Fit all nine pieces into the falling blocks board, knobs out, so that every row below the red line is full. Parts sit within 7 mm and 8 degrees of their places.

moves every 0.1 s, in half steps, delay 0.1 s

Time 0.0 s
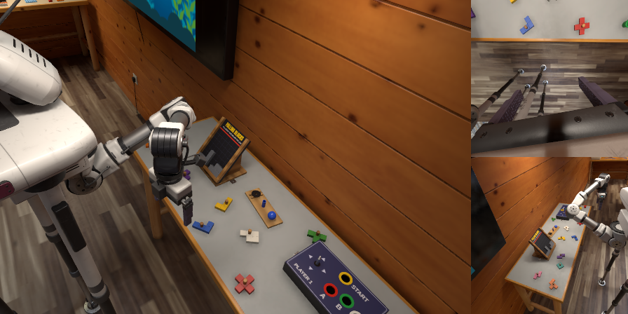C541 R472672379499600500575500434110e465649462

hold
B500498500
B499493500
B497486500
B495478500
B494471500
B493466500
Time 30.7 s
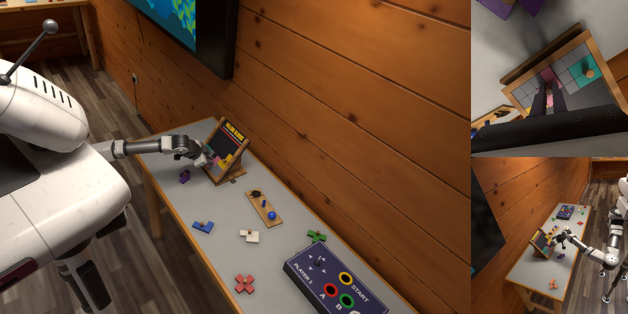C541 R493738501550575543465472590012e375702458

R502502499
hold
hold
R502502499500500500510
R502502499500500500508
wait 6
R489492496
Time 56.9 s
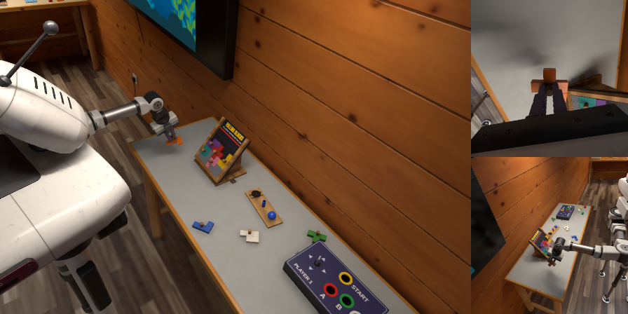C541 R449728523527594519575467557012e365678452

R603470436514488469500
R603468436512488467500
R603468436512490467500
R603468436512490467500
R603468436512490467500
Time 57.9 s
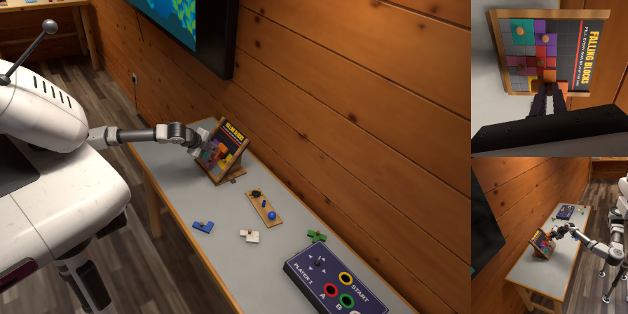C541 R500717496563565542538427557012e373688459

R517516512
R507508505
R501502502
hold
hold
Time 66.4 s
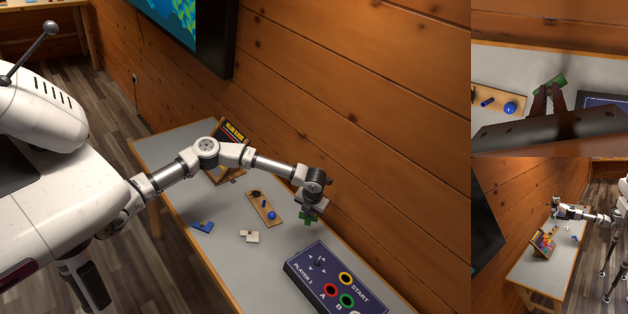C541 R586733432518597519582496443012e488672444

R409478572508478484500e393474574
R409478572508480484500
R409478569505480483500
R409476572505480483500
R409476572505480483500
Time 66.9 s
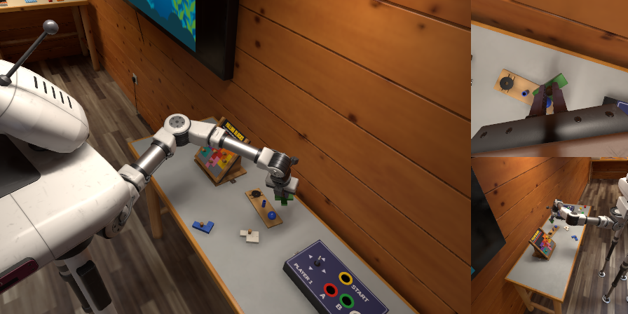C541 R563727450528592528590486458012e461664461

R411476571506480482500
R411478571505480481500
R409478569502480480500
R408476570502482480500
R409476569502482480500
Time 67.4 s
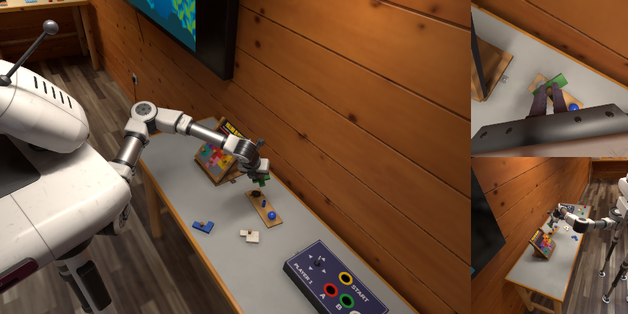C541 R541721468537585537592472473012e432660469

R411474571504482479500e381512498
R411476571502482480500e383516491
R411476571502482480500
R408476570502482480500
R409476569503484478500
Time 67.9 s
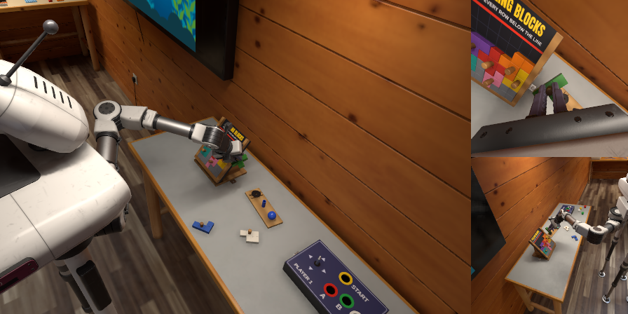C541 R518715486545577545589456487012e402662467

R408476570501484476500
R409476569500484477500
R409476569500484477500
R412478572500486477500
R424488581501486476500
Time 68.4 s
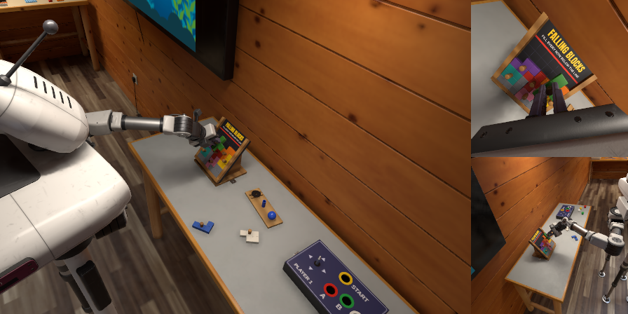C541 R495709503552567552580440498012e375669458

R443504586501488479500
R485532578500490484500
R521550565500494490500
R538548541
R530532525
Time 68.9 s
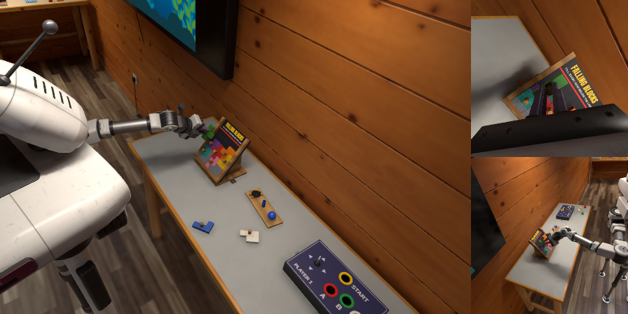C541 R486712522557559557569428505012e368681455

R517514509
R508506504
hold
hold
hold
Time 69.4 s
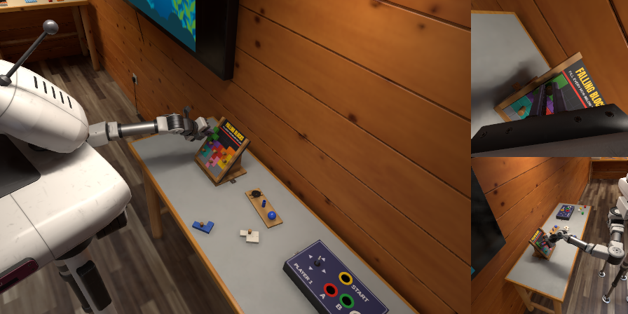C541 R490717526557558558569427505012e372684458

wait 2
R503500500501500502500
R504500502
R505502503
R504504505
R505506503
R507506502
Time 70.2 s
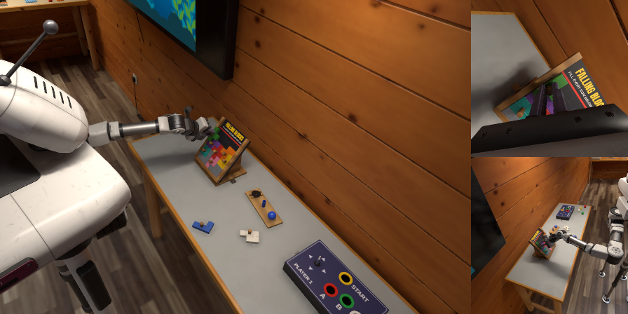C541 R491717526557558558569428505012e373684459

R508508504
R508510507
R508512507
R504508505
R502504503
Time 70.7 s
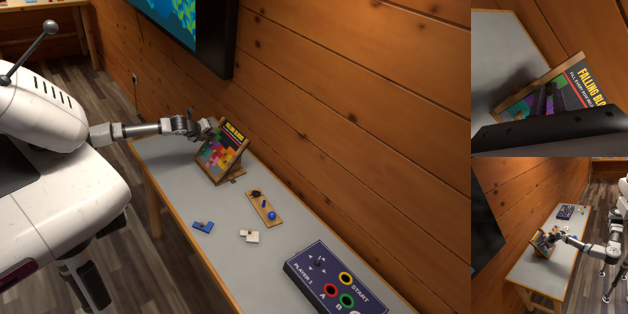C541 R493720528557558558569428505012e375686460

hold
hold
R500502500500500500510
R500502500499500498508
hold
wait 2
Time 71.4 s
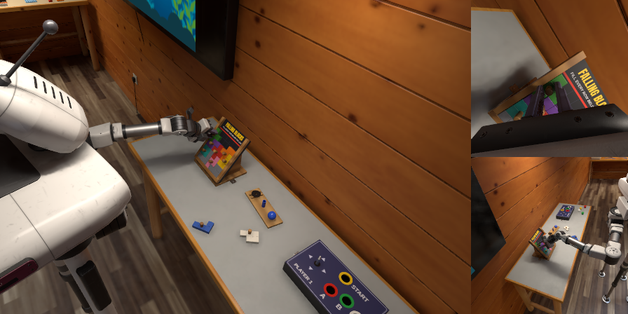C541 R493720528557558558569427505022e375686460

hold
hold
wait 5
R492490493501500502500
R480478485
R463462463499502506500
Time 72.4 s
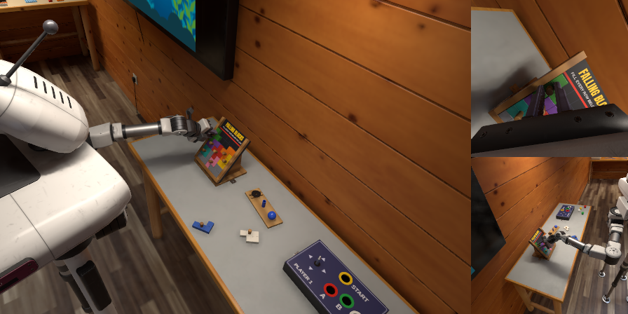C541 R492720527557558558569428505020e375686460

R453460440499504511512
R463478412499512524500
R483508391496520534500
R500526380494524541500
R504534379494526543500
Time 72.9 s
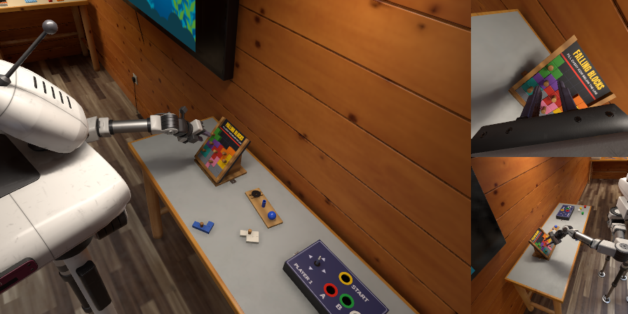C541 R484714511552567553579438500032e367674453

R506536378492528542500
R503536378491530540500
R503534378488532540500
R503532378487532538500
R504532379486534537500e551492529
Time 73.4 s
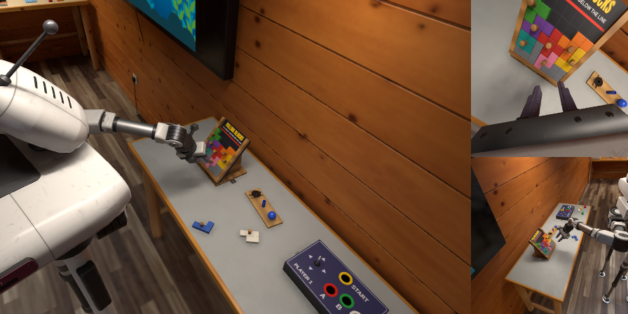C541 R485722480537585538593468482032e374659454

R504532379486534534500e555518538
R504532379485536532500e564514539
R503532378482536532500e576498534
R503532378481536531500
R502532381481534528500
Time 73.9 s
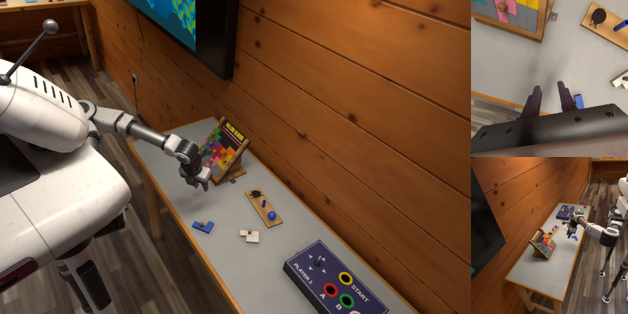C541 R485730450518597518589492456032e389658462

R503536388481534525500
R501542402482530522500
R500542436486520514500
R499538470
R501524492
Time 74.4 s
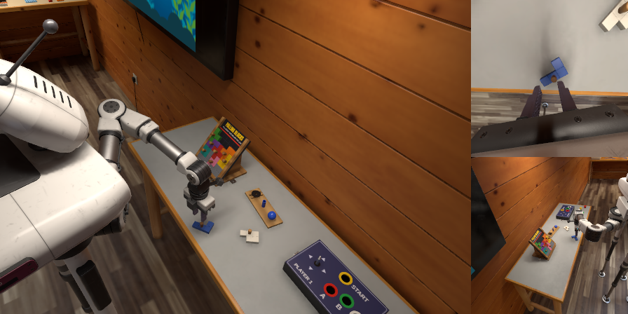C541 R486739425500600501576501435032e409660469

hold
R501502502500500500500
hold
R500500500
hold
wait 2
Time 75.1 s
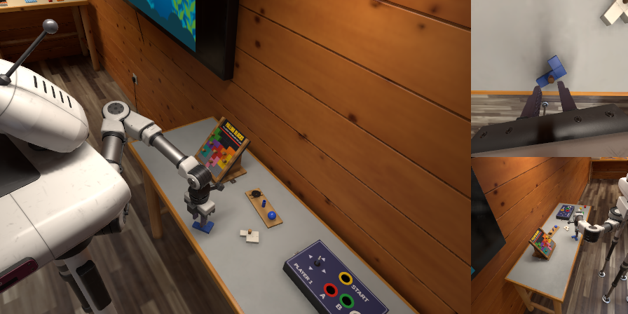C541 R486742423500600500575500434032e411662469

R507506502
R514516502
R514528502
R507534502
R501532502
R500526500
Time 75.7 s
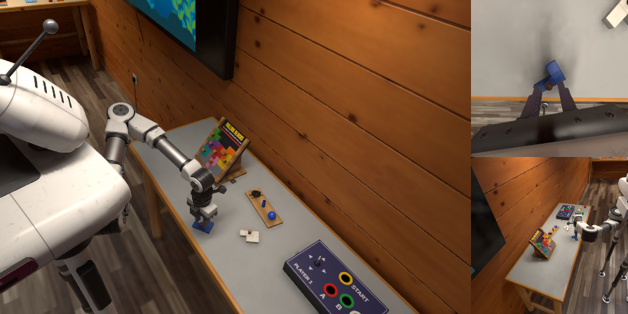C541 R488747424500600500575500434032e414665470

R499516498497500500500
hold
hold
R500500500500500500468
hold
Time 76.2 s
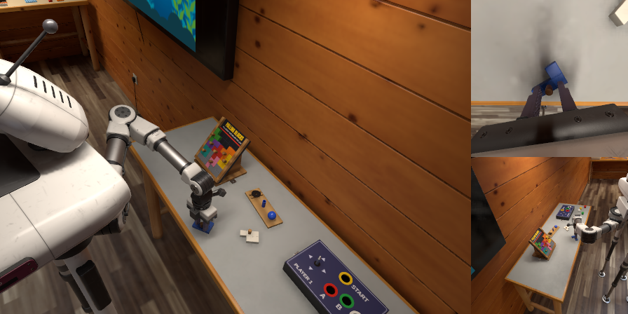C541 R488751424500600499575499434032e414667471

hold
hold
hold
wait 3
R500484500
R500466503500498500500
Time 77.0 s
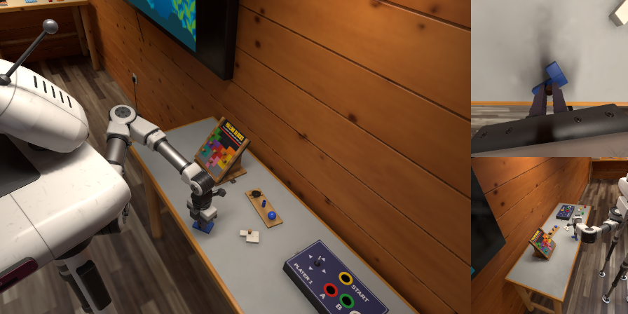C541 R488751424500600499575500434012e414667471

R503436513502486496500
R505418526504472492500
R509420547507452487500
R512438564508436481500
R516456574509428475500
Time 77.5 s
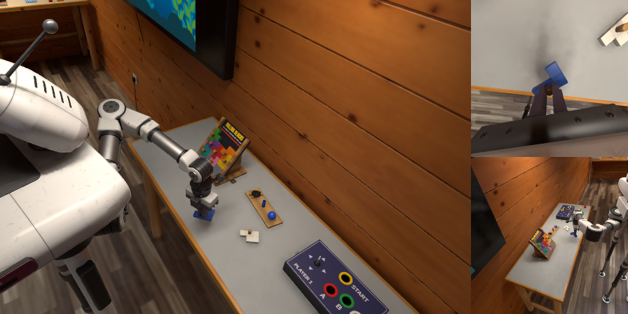C541 R489736429505600502586497449012e407659468

R514464576506426472500
R514468576502428470500
R514468576499428470500
R516468574497430467500
R514466573495430465500
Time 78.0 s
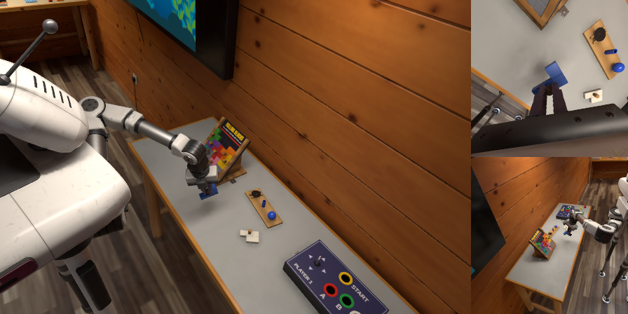C541 R493726448522596514597476509012e393655463

R514466573491432463500
R516466574490432462500
R516466574487434462500
R513466574486434460500
R513466574482436458500
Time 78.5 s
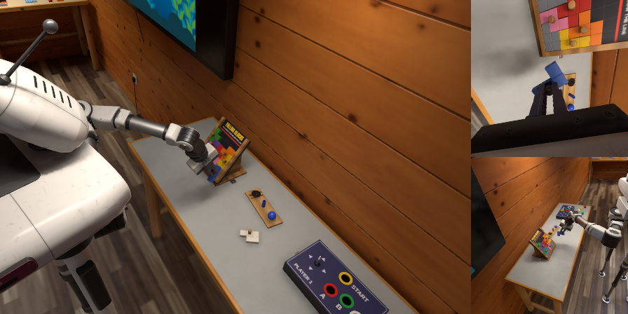C541 R496718466539588526564454562012e384659460

R513466574480438455500
R514464573478442453500
R514464573477442452500
R516466574474444451500
R520474576473448453500
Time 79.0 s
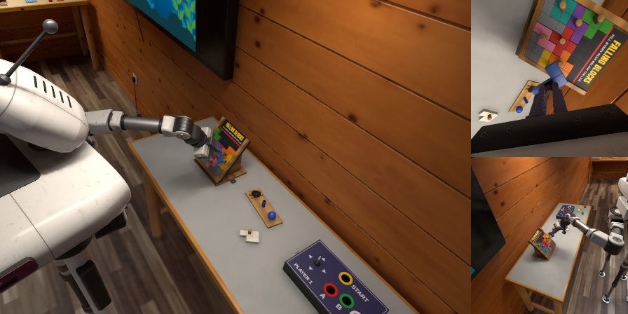C541 R500709485554576536504455589012e378668459

R533496574478460459500
R545518566484472470500
R543528548492484483500
R532526528
R516516510
